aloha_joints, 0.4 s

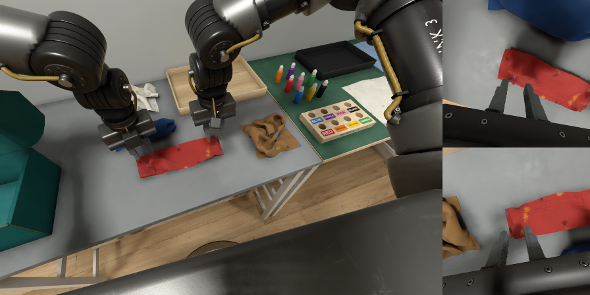R joints 115 10 -115 110 -63 17 3, 466 -80 88, 0 0 -100, -11 99 0, 28. L joints 116 17 -115 119 -64 14 27, 445 126 89, 0 0 -100, 29 -96 0, 28. Torso joints 630. Base. Head -14 55. Camera 119 -15 515, 56 -14 -82, -24 -97 0
[2.025, 0.289, -2.006, 2.069, -1.110, 0.248, 0.463, 0.25, 2.009, 0.171, -2.006, 1.922, -1.094, 0.288, 0.046, 0.26, 0.630, 0.000, 0.000, 0.000, -0.243, 0.961]

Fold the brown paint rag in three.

[2.025, 0.287, -2.004, 2.069, -1.110, 0.249, 0.465, 0.25, 2.008, 0.175, -2.007, 1.923, -1.094, 0.287, 0.044, 0.26, 0.630, 0.017, -0.001, -0.169, -0.243, 0.961]
